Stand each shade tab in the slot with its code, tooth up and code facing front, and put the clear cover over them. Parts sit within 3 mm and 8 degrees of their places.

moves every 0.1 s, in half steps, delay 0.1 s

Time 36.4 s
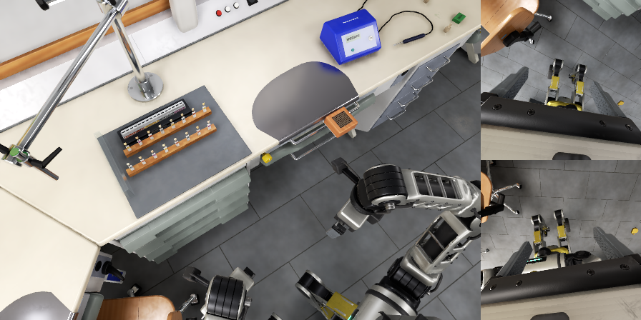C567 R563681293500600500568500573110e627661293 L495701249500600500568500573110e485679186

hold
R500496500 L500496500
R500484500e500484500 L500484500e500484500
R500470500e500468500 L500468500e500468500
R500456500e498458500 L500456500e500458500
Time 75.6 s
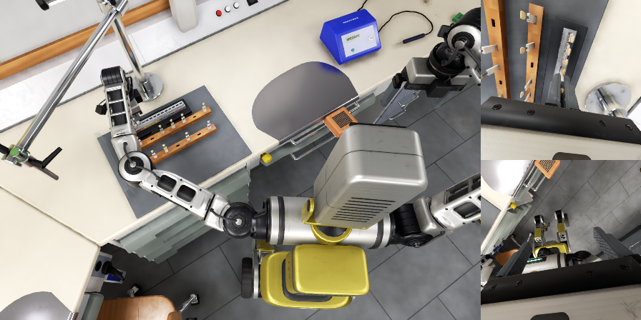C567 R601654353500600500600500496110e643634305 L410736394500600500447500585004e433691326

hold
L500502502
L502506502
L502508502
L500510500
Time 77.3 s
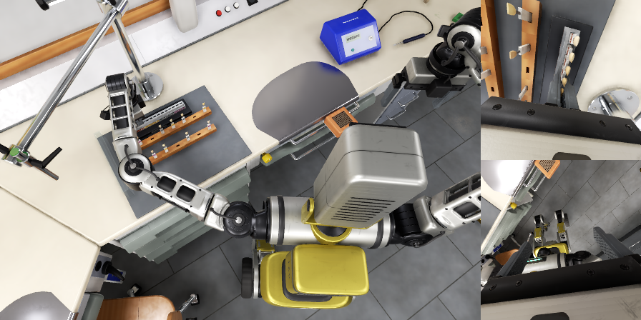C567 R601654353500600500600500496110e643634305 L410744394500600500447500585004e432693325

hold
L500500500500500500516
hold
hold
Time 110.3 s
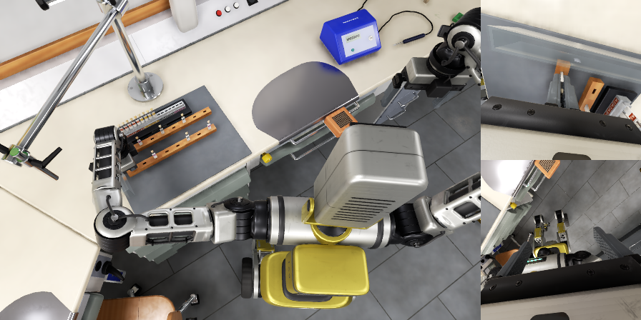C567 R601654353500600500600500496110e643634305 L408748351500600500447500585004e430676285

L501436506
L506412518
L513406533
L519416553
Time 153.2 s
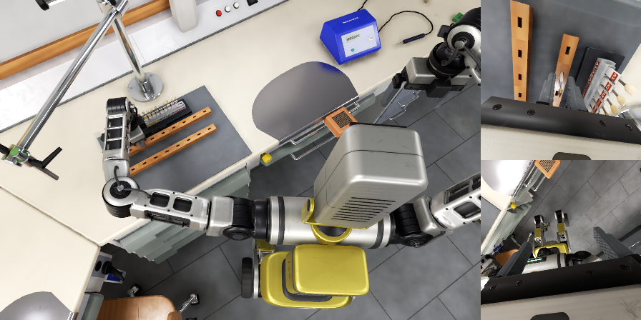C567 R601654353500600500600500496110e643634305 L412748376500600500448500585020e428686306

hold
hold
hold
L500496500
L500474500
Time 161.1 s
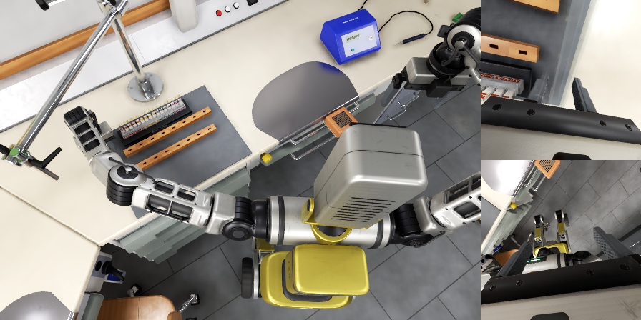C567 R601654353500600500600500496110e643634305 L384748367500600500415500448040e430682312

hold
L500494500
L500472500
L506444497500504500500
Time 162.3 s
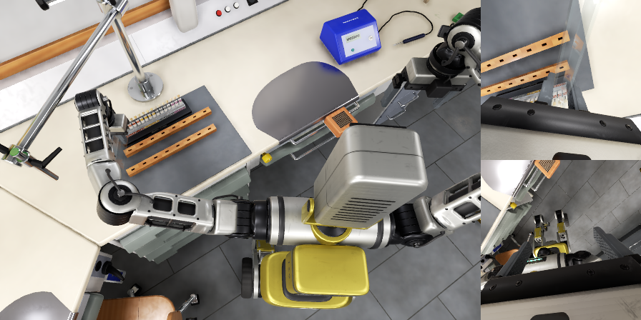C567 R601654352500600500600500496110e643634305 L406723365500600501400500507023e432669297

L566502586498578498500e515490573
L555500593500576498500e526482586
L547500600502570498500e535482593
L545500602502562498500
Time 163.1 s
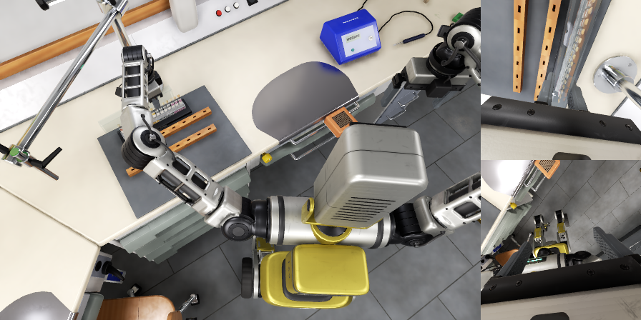C567 R601654353500600500600500496110e643634305 L430722402500600499446500584023e445665332

L512500525
L503500508500500500500
hold
hold
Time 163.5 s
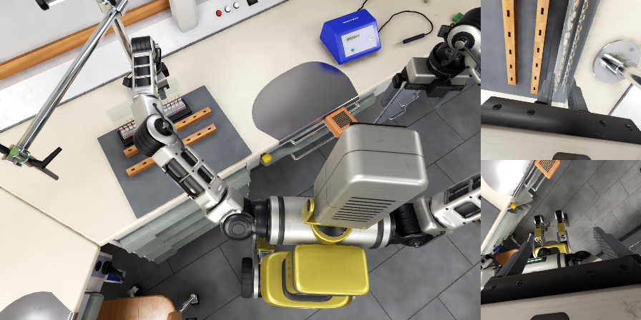C567 R601654353500600500600500496110e643634305 L433722408500600500447500585023e450666338

L500510500
L500524500
L500540498
L500550498
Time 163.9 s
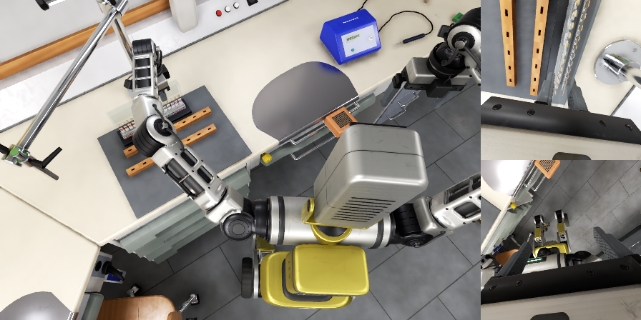C567 R601654353500600500600500496110e643634305 L433725408500600500447500585023e449666338

L500552500
L500546500
L500536500
L498526500
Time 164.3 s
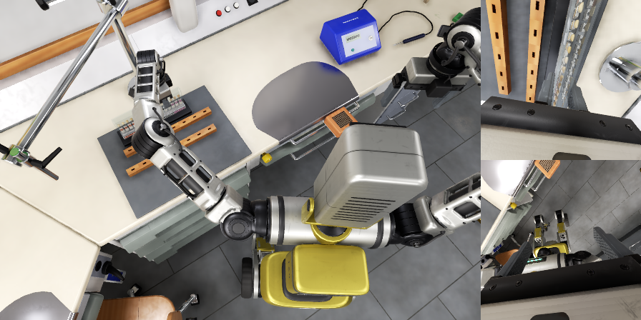C567 R601654353500600500600500496110e643634305 L433736408500600500447500585023e448669338

L498520500
L500520500
L500516498
hold
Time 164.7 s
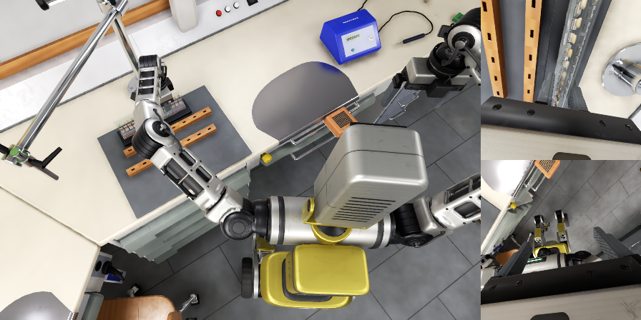C567 R601654353500600500600500496110e643634305 L433740408500600500448500585023e447671339

hold
L500500500500500500500
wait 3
L500500500500500500521
hold
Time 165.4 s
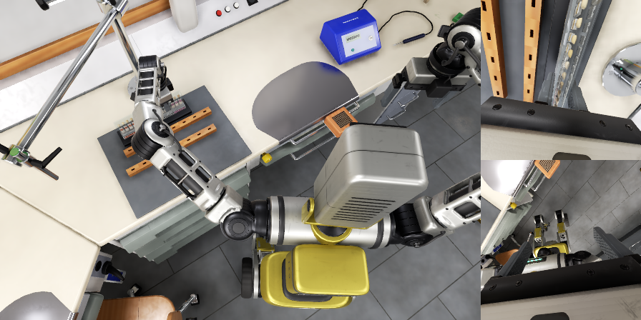C567 R601654353500600500600500496110e643634305 L433740408500600501448500585025e447671339

hold
hold
hold
L500484500
L500464498498500500500
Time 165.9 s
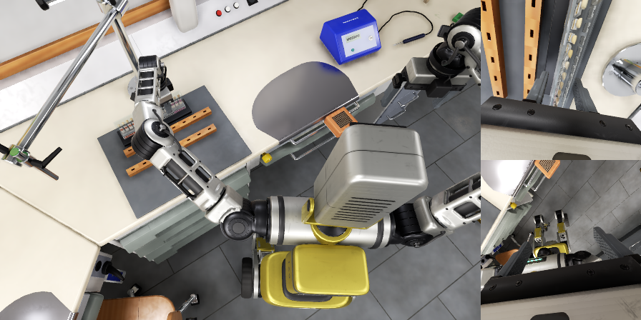C567 R601654353500600500600500496110e643634305 L433740408500600500448500585044e447671339

L503438494
L509416487
L516408474
L524414460
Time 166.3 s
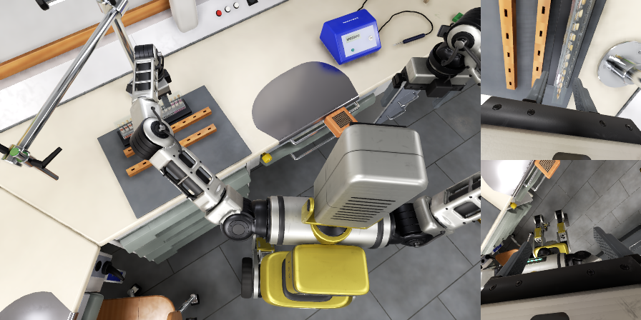C567 R601654353500600500600500496110e643634305 L435725406500600500448500585044e448666336

L531436447
L539462438
L533484447
L525496462500500500500
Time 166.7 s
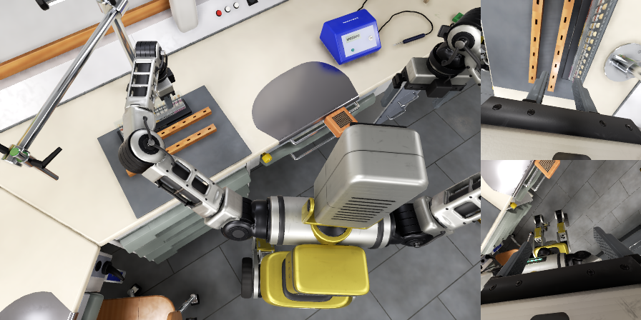C567 R601654353500600500600500496110e643634305 L442713395500600500448500585044e445659324

L512502481
hold
hold
hold
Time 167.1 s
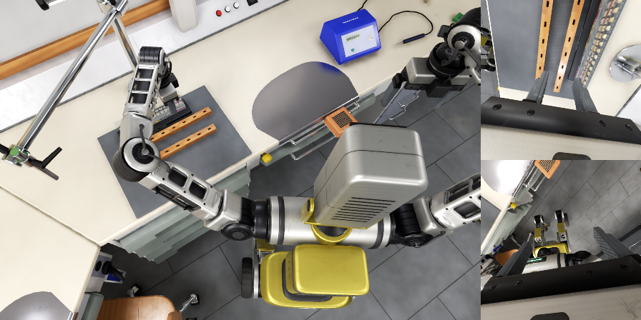C567 R601654353500600500600500496110e643634305 L444713391500600500448500585044e443658319

L500500498
hold
hold
hold
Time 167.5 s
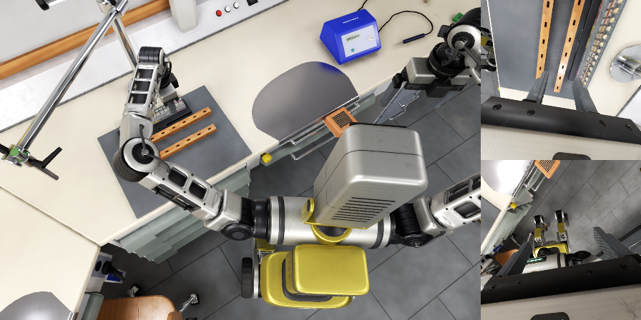C567 R601654353500600500600500496110e643634305 L444713391500600500448500585044e443658319

hold
hold
hold
hold
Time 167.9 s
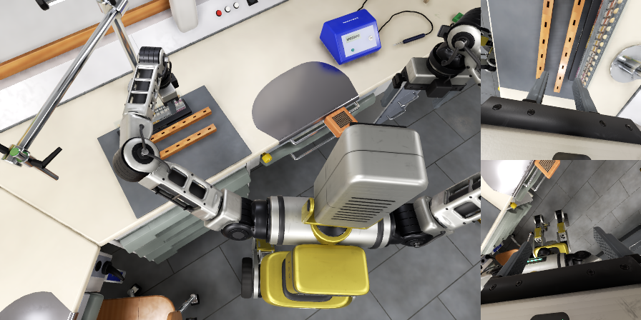C567 R601654353500600500600500496110e643634305 L444713391500600500448500585044e443658319

hold
hold
hold
hold
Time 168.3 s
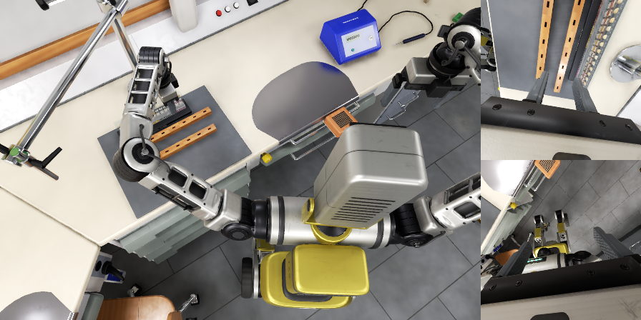C567 R601654353500600500600500496110e643634305 L444713391500600500448500585044e443658319

done
